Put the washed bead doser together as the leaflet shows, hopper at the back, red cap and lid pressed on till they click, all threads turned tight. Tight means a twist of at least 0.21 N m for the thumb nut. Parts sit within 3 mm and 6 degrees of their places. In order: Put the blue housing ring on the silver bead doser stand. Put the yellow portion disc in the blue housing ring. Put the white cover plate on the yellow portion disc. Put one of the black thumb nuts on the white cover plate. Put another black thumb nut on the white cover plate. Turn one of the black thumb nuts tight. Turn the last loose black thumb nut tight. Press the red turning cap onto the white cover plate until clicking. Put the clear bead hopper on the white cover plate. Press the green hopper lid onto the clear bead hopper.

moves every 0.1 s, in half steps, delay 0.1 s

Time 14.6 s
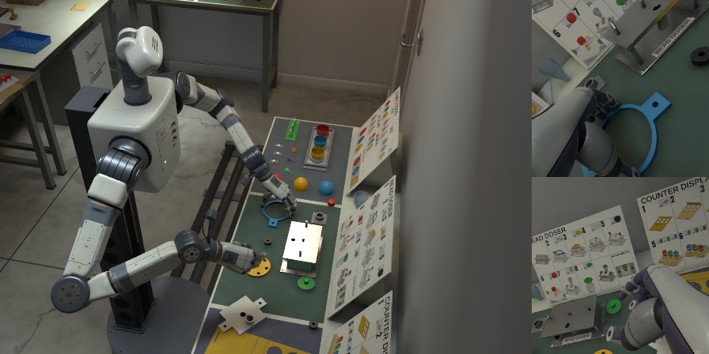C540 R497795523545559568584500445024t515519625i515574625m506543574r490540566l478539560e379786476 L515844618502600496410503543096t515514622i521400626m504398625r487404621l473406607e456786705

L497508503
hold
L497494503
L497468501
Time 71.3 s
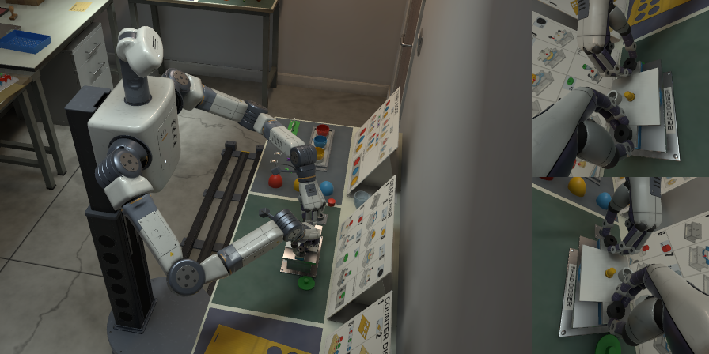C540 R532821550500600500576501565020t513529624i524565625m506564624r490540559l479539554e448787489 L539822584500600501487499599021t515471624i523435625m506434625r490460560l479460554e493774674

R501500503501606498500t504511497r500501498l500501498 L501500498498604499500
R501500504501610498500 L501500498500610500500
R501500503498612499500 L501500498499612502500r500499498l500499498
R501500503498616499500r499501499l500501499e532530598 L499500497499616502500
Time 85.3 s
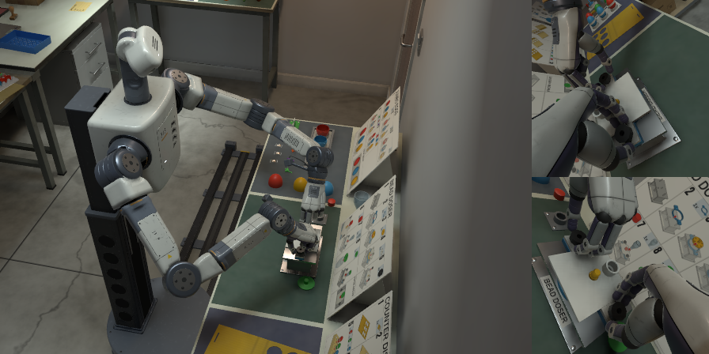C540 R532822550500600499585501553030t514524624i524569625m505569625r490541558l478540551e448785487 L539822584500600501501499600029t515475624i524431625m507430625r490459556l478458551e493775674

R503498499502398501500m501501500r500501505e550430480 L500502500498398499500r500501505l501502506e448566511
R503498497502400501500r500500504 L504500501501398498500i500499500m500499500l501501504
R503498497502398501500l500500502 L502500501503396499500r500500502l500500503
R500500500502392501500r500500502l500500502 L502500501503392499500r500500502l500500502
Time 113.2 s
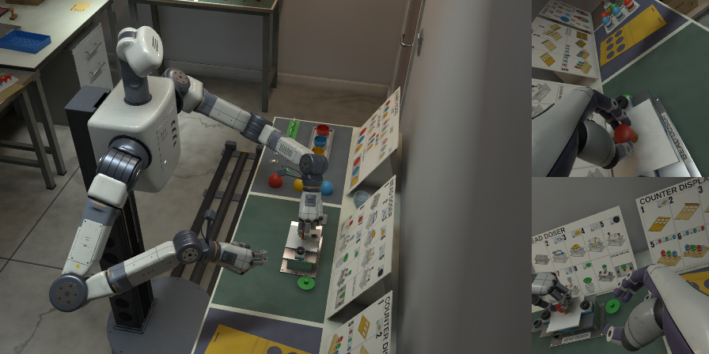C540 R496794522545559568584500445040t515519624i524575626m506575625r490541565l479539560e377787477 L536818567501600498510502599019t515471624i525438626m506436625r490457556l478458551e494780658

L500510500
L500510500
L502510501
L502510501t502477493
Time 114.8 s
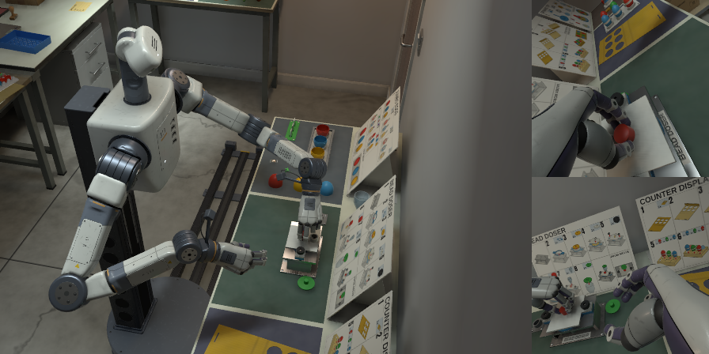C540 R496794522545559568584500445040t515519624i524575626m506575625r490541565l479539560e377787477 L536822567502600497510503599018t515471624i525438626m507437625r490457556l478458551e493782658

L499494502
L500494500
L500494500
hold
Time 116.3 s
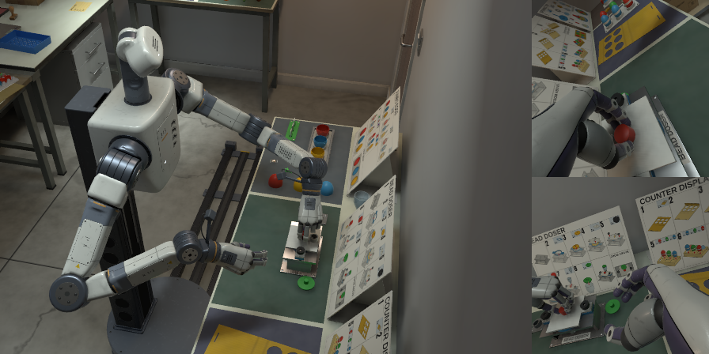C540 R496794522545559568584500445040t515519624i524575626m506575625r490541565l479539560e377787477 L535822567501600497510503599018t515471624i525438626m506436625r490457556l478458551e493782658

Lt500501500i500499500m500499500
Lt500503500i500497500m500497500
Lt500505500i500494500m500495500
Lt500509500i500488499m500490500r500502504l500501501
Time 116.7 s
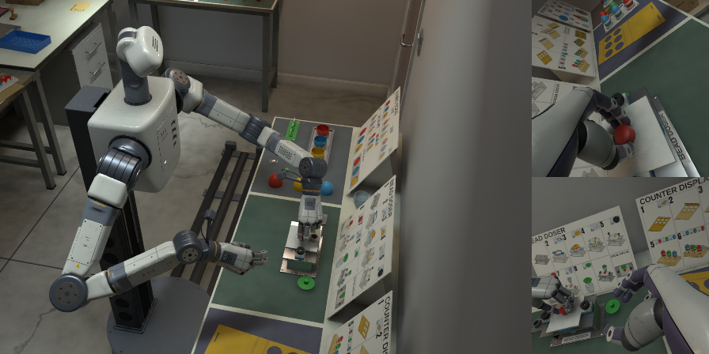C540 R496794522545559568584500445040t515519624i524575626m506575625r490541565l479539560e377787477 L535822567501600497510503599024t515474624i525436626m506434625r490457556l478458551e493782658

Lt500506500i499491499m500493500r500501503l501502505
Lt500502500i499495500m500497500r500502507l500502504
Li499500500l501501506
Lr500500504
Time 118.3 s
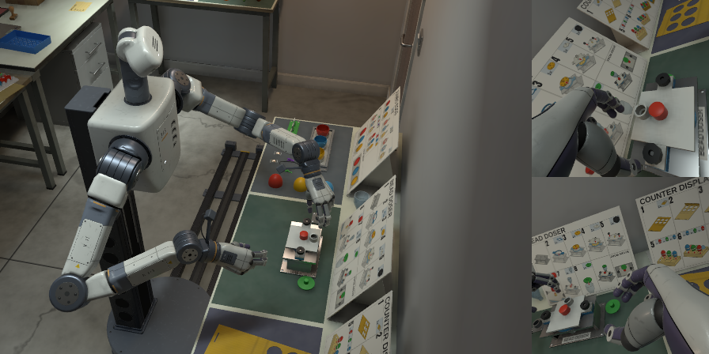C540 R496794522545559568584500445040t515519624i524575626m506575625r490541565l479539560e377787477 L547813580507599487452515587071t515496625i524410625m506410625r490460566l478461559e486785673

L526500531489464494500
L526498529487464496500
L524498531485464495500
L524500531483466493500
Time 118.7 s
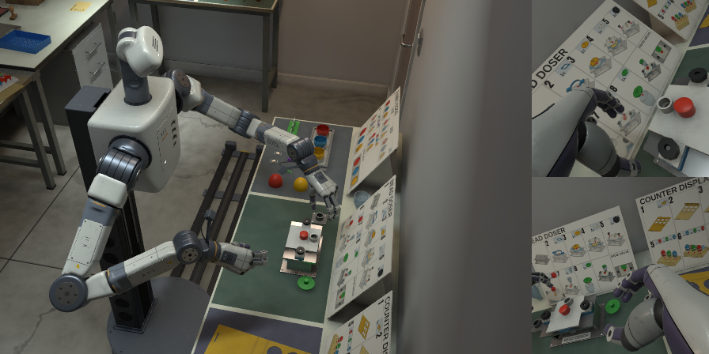C540 R496794522545559568584500445040t515519624i524575626m506575625r490541565l479539560e377787477 L553813586514597481434523572071t515496625i524410625m506410625r490460566l478461559e482788676

L524500529483466493500
L524500529483466495500
L523500528481466494500
L523502528479468493500
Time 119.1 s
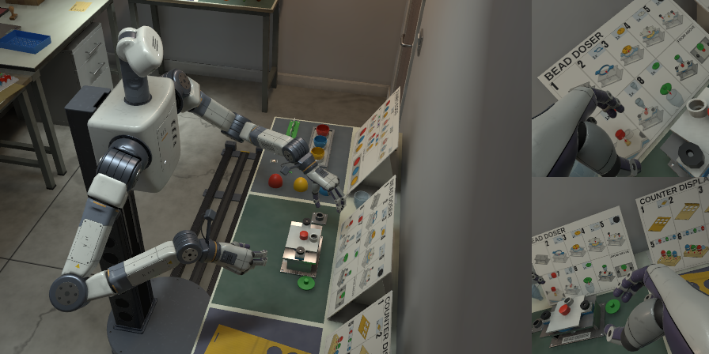C540 R496794522545559568584500445040t515519624i524575626m506575625r490541565l479539560e377787477 L558813592523594474420534550071t515496625i524410625m506410625r490460566l478461559e475793678

L523502528479468493500
L523502528479468493500
L521502526478468495500
L521502526478468497500
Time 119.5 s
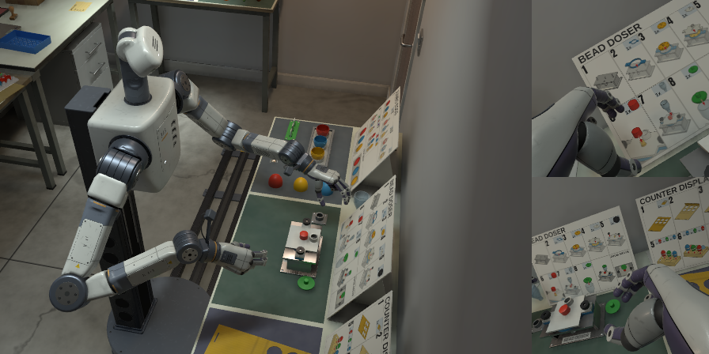C540 R496794522545559568584500445040t515519624i524575626m506575625r490541565l479539560e377787477 L563813598535587466413544524071t515496625i524410625m506410625r490460566l478461559e467801675

L521502526478470497500
L519504525476470497500
L519504525476470497500
L519504525476470497500
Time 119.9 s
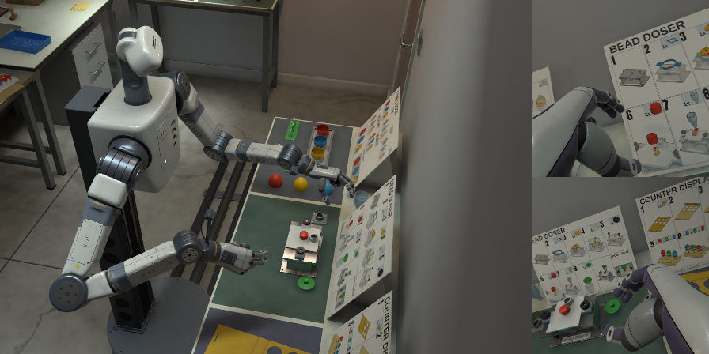C540 R496794522545559568584500445040t515519624i524575626m506575625r490541565l479539560e377787477 L568813603545580460412547496071t515496625i524410625m506410625r490460566l478461559e459808667

L520504523476470497500e476518457
L520506523475470498500e486510472
L520504523473470500500e494504479
L520504523473472500500e496504480
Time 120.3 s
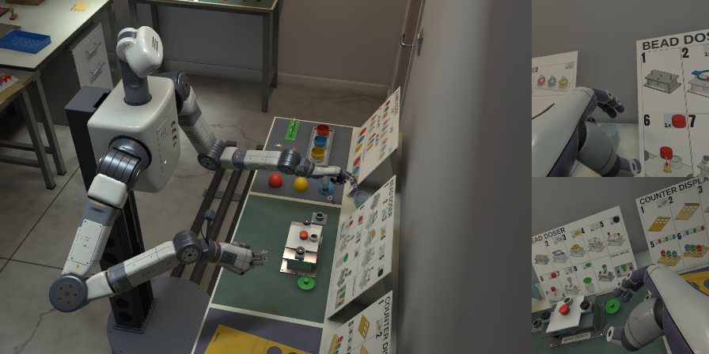C540 R496794522545559568584500445040t515519624i524575626m506575625r490541565l479539560e377787477 L572813608555572457416545469071t515496625i524410625m506410625r490460566l478461559e454812659

L518504523475472500500e500502481
L519506521474472502500e505500485
L519504521472472502500e508498488
L519506521472472502500e512498489
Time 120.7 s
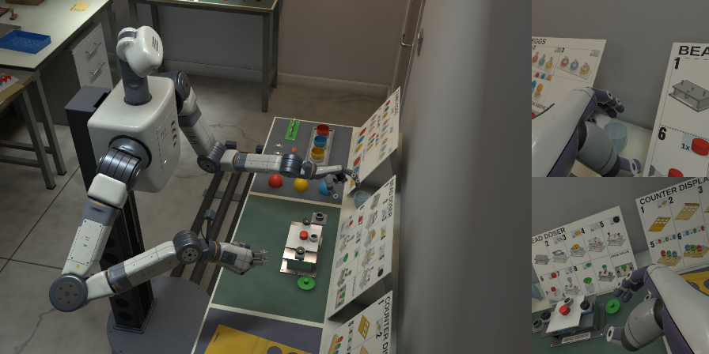C540 R496794522545559568584500445040t515519624i524575626m506575625r490541565l479539560e377787477 L576814613563563456425536445071t515496625i524410625m506410625r490460566l478461559e454812655

L519504521473472504500e515494492
L519506521473472504500e520492496
L519506521473472504500e523490499
L519510521473472506500e525490502
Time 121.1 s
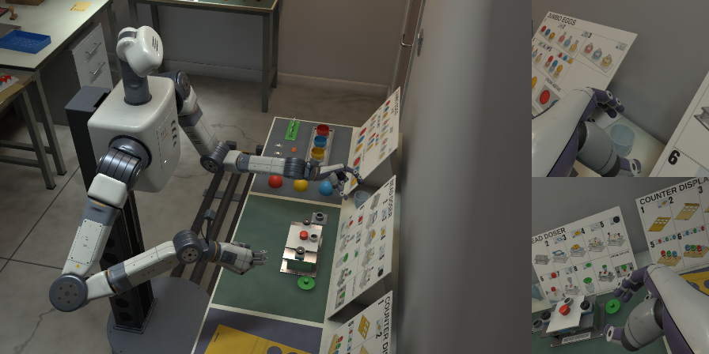C540 R496794522545559568584500445040t515519624i524575626m506575625r490541565l479539560e377787477 L581815618572555458440519423071t515496625i524410625m506410625r490460566l478461559e458810654

L517512518473472506500e526488504
L514516515475474505500e523488501
L511518512479478506500e518490497
L505512506486488504500e509496497
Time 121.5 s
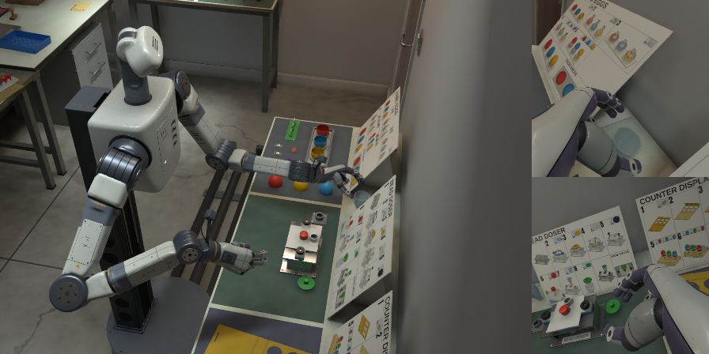C540 R496794522545559568584500445040t515519624i524575626m506575625r490541565l479539560e377787477 L584818621578550462455502411071t515496625i524410625m506410625r490460566l478461559e463808654

Le503500499
hold
hold
L503502499
L509516497e513494506
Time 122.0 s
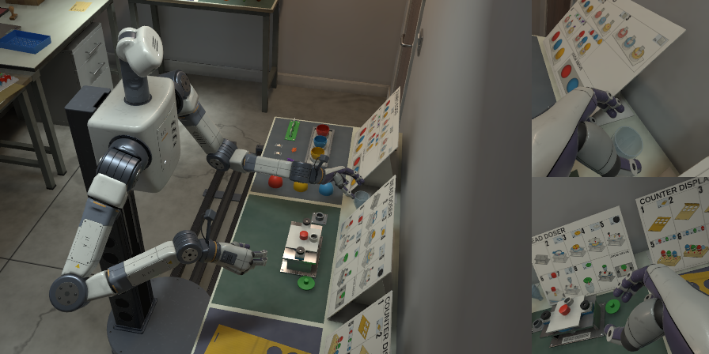C540 R496794522545559568584500445040t515519624i524575626m506575625r490541565l479539560e377787477 L585819622578550462457500410071t515496625i524410625m506410625r490460566l478461559e463808654

L517532493e522486511
L519538491e525484512
L518536491e525484508
L514528496502500501500e518490502
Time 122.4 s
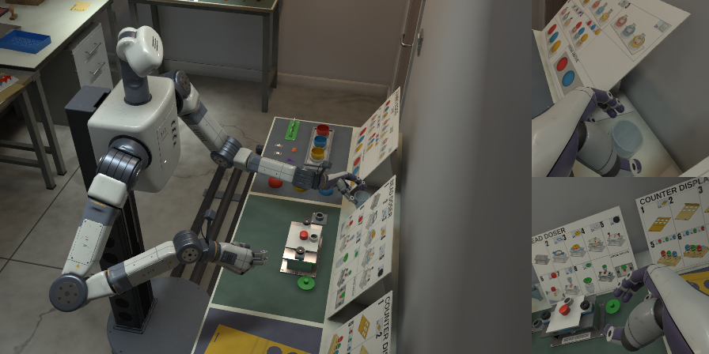C540 R496794522545559568584500445040t515519624i524575626m506575625r490541565l479539560e377787477 L588826620578550462457500410071t515496625i524410625m506410625r490460566l478461559e468805656

L509518497e510494495
L503510497500500500500e504498495
L501504498
hold
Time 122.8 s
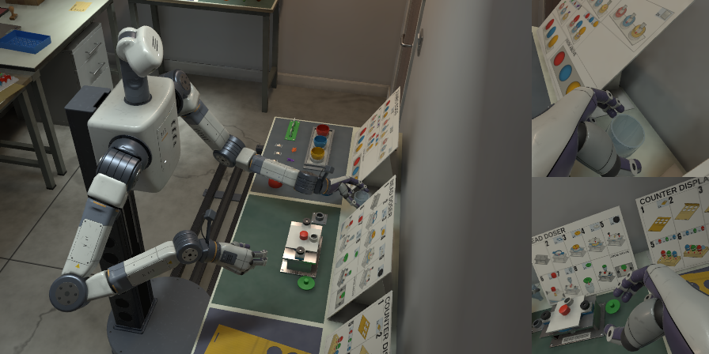C540 R496794522545559568584500445040t515519624i524575626m506575625r490541565l479539560e377787477 L590828620578550463457500410071t515496625i524410625m506410625r490460566l478461559e469804655

Lt500495500i500506500m500506500
Lt500488500i500512500m500512500
Li500512500m500512500
Lt500489500i500512500m500512500
Lt501500500i500505500m500505500
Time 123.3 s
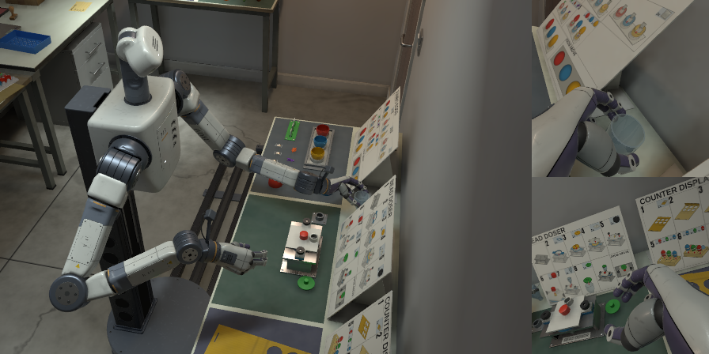C540 R496794522545559568584500445040t515519624i524575626m506575625r490541565l479539560e377787477 L590828620578550463457500410051t515487625i524421625m506421626r490460566l478461559e469804655

Lt501498500i499500500m500501500
Lt501492499i499501500m500501499r500500498l501500498
Lt500490499r500500497
Lt500489499i500505499m500504499l501500497
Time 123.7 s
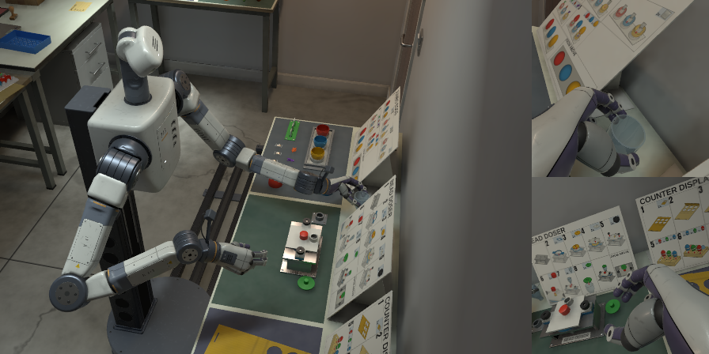C540 R496794522545559568584500445040t515519624i524575626m506575625r490541565l479539560e377787477 L590828620578550463457500410050t515487624i523422626m506422626r490459565l479461559e469804655

Li500506499m500506499r500500497
Lt500491499r500500497l501500498
Ll500500498
Lr500500497l500500498
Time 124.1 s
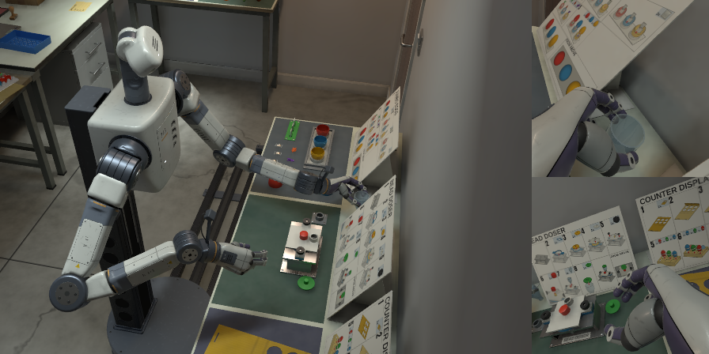C540 R496794522545559568584500445040t515519624i524575626m506575625r490541565l479539560e377787477 L590828620578550463457500410049t515487624i524422625m506422626r490460561l479461556e469804655

hold
L498486499r500499497l500499498
L497460497500504500500
L488438486500508500500
L472426468500514500500r500499498l500499498e497500524
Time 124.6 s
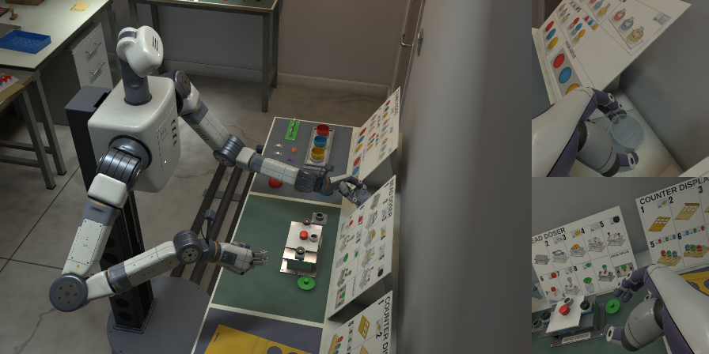C540 R496794522545559568584500445040t515519624i524575626m506575625r490541565l479539560e377787477 L589823619577550461455500411049t515487624i524422625m506422626r490459558l478460553e469804657

L456426453500518500500
L447434441500520500500
L441446433500520500500r500498499
L439454428500520500500e487506500
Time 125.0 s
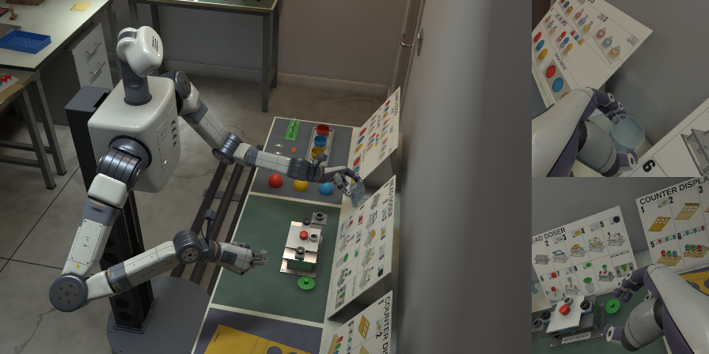C540 R496794522545559568584500445040t515519624i524575626m506575625r490541565l479539560e377787477 L580808608572550452444500417049t515487624i524422625m506422626r490458556l478459551e467805659

L436460425500522500500e490506499
L435464427498520499500e489506494
L433470426498520499500e487508488
L432476424500520500500e488508484
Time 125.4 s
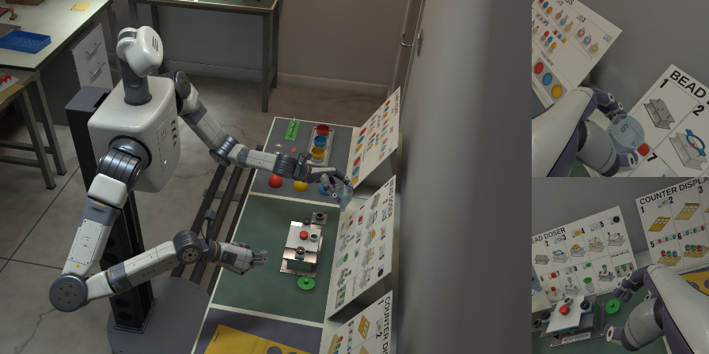C540 R496794522545559568584500445040t515519624i524575626m506575625r490541565l479539560e377787477 L566800592564550442433500426049t515487624i524422625m506422626r490457555l478459551e464807658

L432482422500520500500e490510480
L434486424500520500500e501502490
L439494428500518500500e509494499
L446504439500516500500e503498497
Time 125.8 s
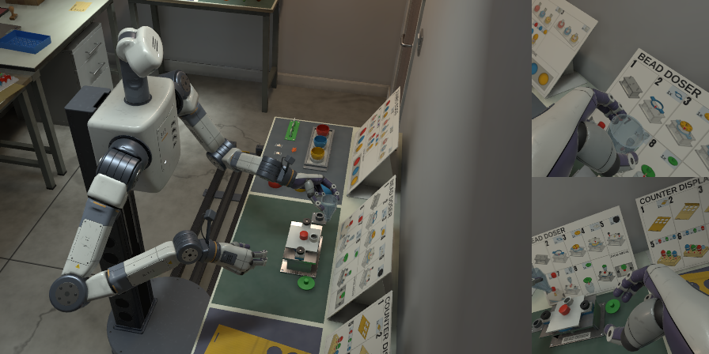C540 R496794522545559568584500445040t515519624i524575626m506575625r490541565l479539560e377787477 L551797575555550433423500436049t515487624i524422625m506422626r490457555l478459551e464807655

L458516453500514500500e492504493
L474526471500512500500e487508500
L486526485e490506505
L497518497
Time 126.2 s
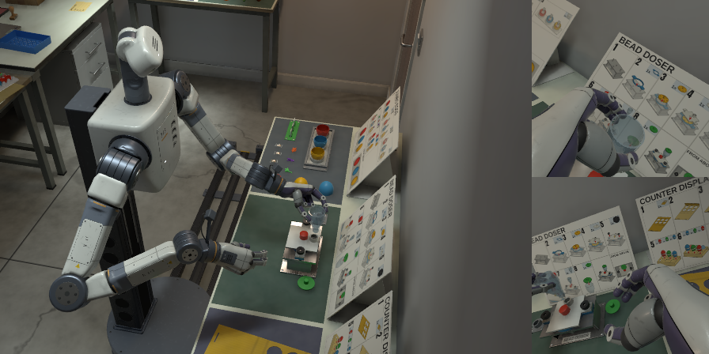C540 R496794522545559568584500445040t515519624i524575626m506575625r490541565l479539560e377787477 L544800567550550429418500443049t515487624i524423625m506422626r490457556l478459551e463808654

L500508500
hold
L500502500
hold
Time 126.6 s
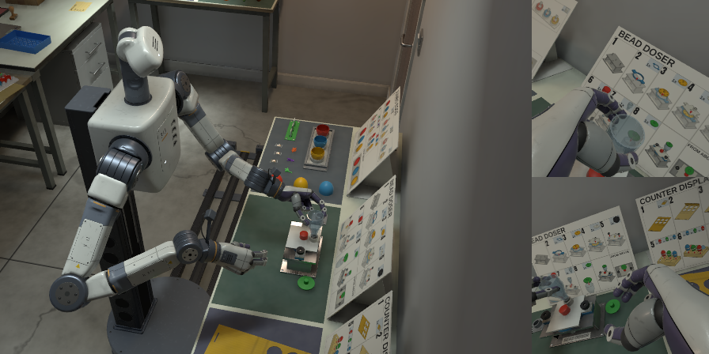C540 R496794522545559568584500445040t515519624i524575626m506575625r490541565l479539560e377787477 L543802566549550429418500443049t515487624i524423625m506422626r490457556l478459551e462809654

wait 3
L500504500499500497500
L500508500497500495500
L500510500
L499510502
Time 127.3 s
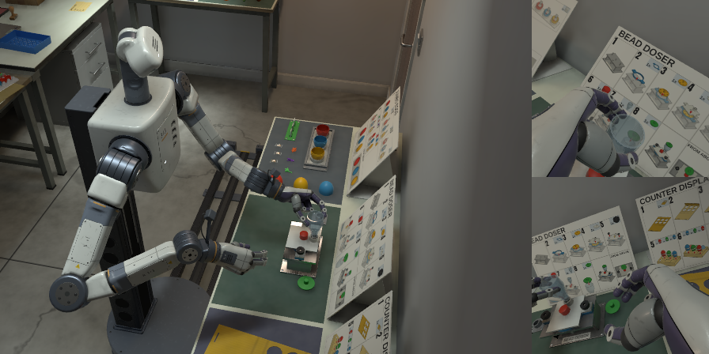C540 R496794522545559568584500445040t515519624i524575626m506575625r490541565l479539560e377787477 L543803566550548428418501443049t515487624i524423625m506422626r490457556l478459551e461809655

L500508500
L500508500
L500510500
L500510500
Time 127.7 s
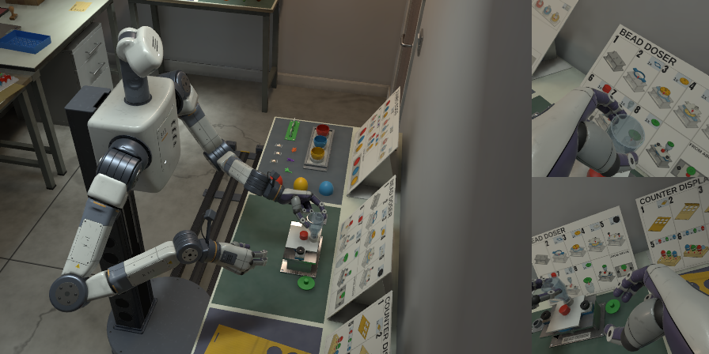C540 R496794522545559568584500445040t515519624i524575626m506575625r490541565l479539560e377787477 L543805566550548428418502443049t515487624i524422625m506422626r490457555l478459551e460810655

L500510500
L500510500
L500510500
L500508500
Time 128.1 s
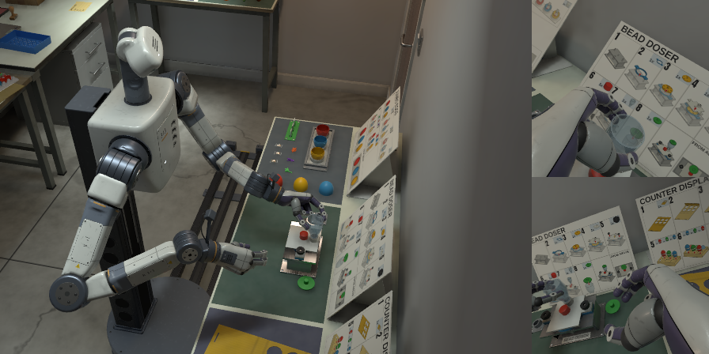C540 R496794522545559568584500445040t515519624i524575626m506575625r490541565l479539560e377787477 L543807566550548428418502443049t515487624i524422625m506422626r490457556l478459551e459810655

hold
hold
hold
Rt500496501i499505501m499496498
Rt500487502i497515502m499481487
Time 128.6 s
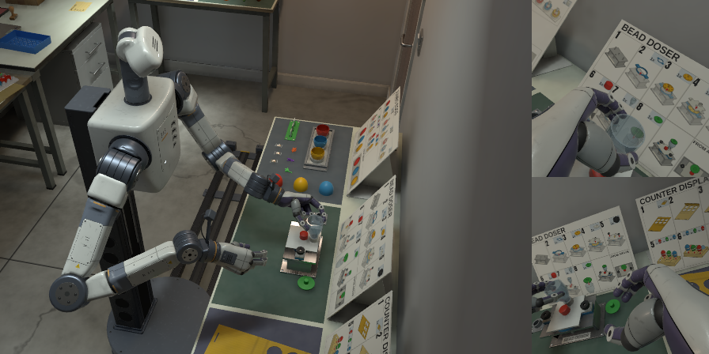C540 R496794522545559568584500445041t515519624i524575626m506575625r490541565l479539560e377787477 L543808566550548428418502443049t515487624i524422625m507422626r490457556l478459551e459810655

Rt500477500i495524500m499473471
Rt500474498i494524497m500475457
Rt500481497i494516496m501487468
hold
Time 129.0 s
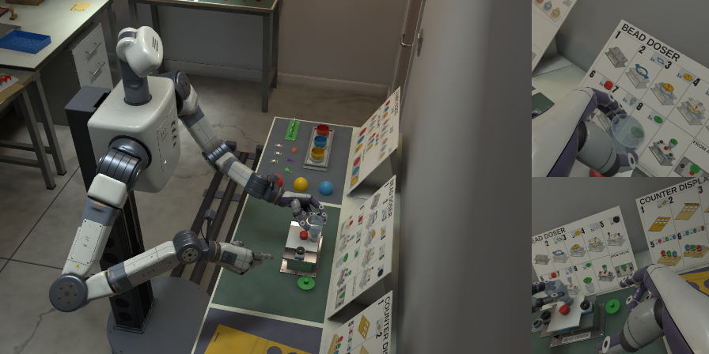C540 R496794522545559568584500445064t515494625i518601625m505545587r490541565l479539560e377787477 L543808566550548428418502443049t515487624i524422625m507422626r490457556l478459551e459810655

Rm501499494
Rm500500495
hold
hold
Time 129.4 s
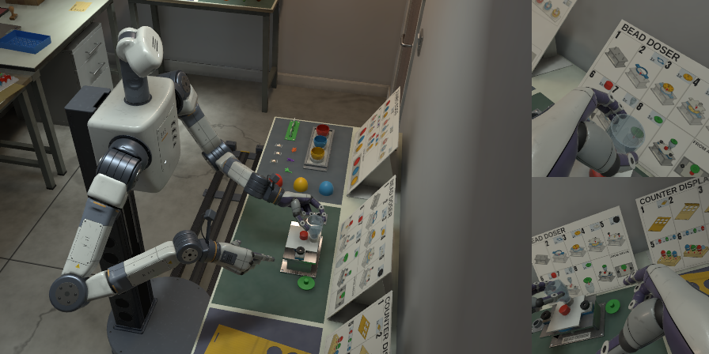C540 R496794522545559568584500445071t515488623i515606624m506543576r490541565l479539560e377787477 L543808566550548428418502443049t515487624i524422625m507422626r490457556l478459551e459810655

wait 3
Lt500495500i500502500m500503500
Lt499500500i500501500m500501500
Lt500502500i500498500m500498500
Lt500504500i500496500m500496500
Lt500509500i500489500m500489500r500501502l500501501
Lt500507500r500504504l501503503
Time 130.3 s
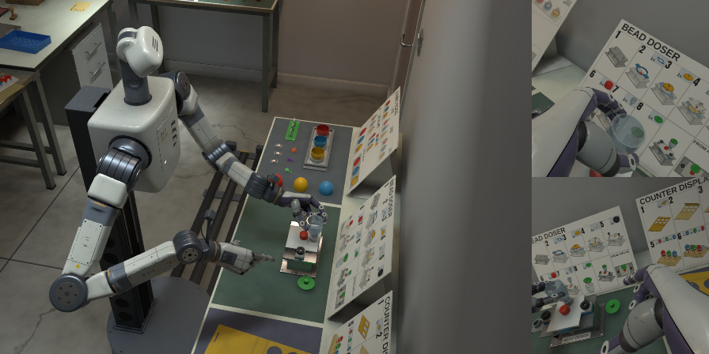C540 R496794522545559568584500445071t515488623i515606624m506543575r490541565l479539560e377787477 L543808566550548428418502443054t515489624i524420625m507420626r490457556l478459551e459810655

Lt500504500i500494500m500494500r500501505l501502505
Lr500501503
R506506502t500516501i500482502 L493488508t500499500r500500506
R517514505500504500500 L483472526l500500504
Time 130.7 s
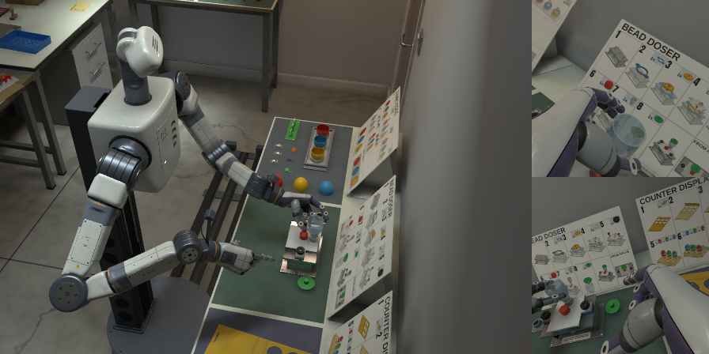C540 R496794522545559568584500445071t515488623i515606624m506543575r490541565l479539560e377787477 L543808566550548428418502443069t515496624i524411626m507411626r490459560l479461555e459810655

R529524509500508500500t500514501i500485501 L472460548502504501500t500488500i499511500m499512500r500501505e498492554
R536534512500512500500t500511500i500489500 L465454571504512501500e501482584
R543540511500512500500t500513500i500489500 L462460587504518501500t500489500i500511500m500511500e495472610
R546542513500514500500t500512500i500489500 L459472596505520504500t500497500e487460628
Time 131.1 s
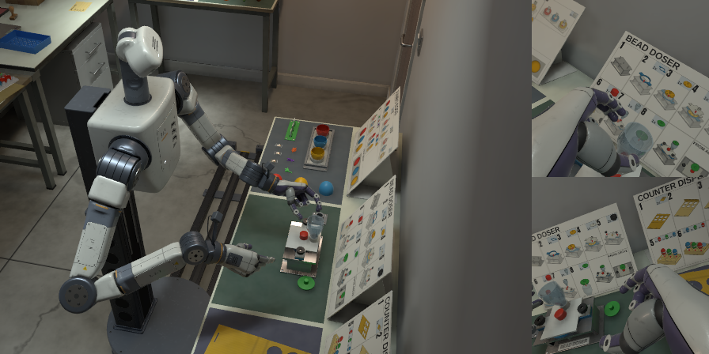C540 R501799523548558566581500441044t515506625i515586626m506543575r490541565l479539560e382794482 L538801575547549427416502446052t515487625i523420626m506420626r490460566l478461559e458808666

R544540512500514500500t500511500i500489500 L460482599505522504500t500498500i500503500e481444639
R544542512500514500500t500509500i500495500 L460488601505524504500m500502499e475426645
R544544512498514499500t500499500 L460490601505524504500t500494499i500504499m500504498r500499498l501500499e469406645
R544542512498514499500t501506499i501490498m500500499l500501499 L460490599505524504500t500498500i500501500m500500499r500499500l501500500
